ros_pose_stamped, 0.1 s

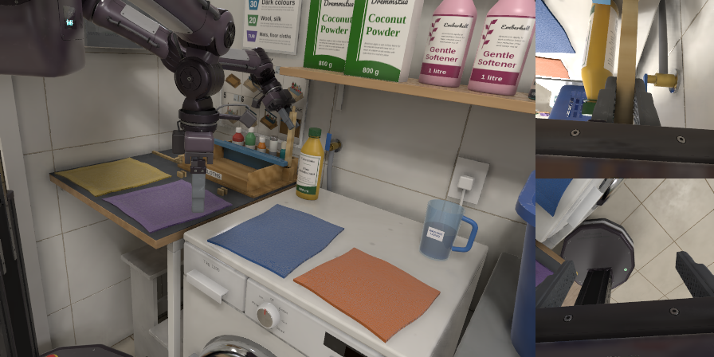R 384 -223 1044, 0 0 -100, 0 -100 0, 110. L 708 318 1059, 45 -54 -71, 77 64 0, 17. Base. Camera 367 -879 1321, 21 91 -35, 98 -19 8
right_pose: {position: {x: 0.3843, y: -0.2226, z: 1.0442}, orientation: {x: -1.000, y: 0.000, z: 0.002, w: 0.001}}
right_gripper: {position: 0.1100}
left_pose: {position: {x: 0.7083, y: 0.3181, z: 1.0590}, orientation: {x: 0.393, y: 0.837, z: -0.163, w: 0.344}}
left_gripper: {position: 0.0169}
base: {forward: 0.0000, left: 0.0000, turn_left: 0.000}

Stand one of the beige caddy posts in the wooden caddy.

right_pose: {position: {x: 0.3843, y: -0.2223, z: 1.0443}, orientation: {x: -1.000, y: 0.000, z: 0.001, w: 0.001}}
left_pose: {position: {x: 0.7082, y: 0.3181, z: 1.0538}, orientation: {x: 0.393, y: 0.837, z: -0.163, w: 0.343}}
left_gripper: {position: 0.0005}
